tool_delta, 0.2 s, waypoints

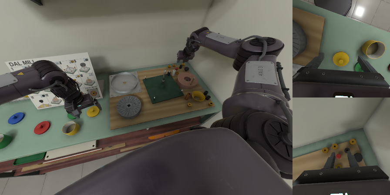R 285 484 707, 0 87 50, 100 0 1, 39. L -324 501 252, 0 100 0, -90 0 -43, 110. Base. Head -25 54. Camera 1440, 0 82 58, 100 0 0

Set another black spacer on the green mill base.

R509519517496501507500 L500500500 B500500500
